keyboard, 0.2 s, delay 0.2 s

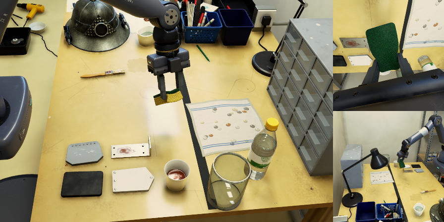R 51 666 772, 14 95 -29, 89 0 45, 42. Camera 1602, 4 69 72, 100 -5 0

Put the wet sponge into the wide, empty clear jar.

> d26 r15 s39 k5 l3 x2
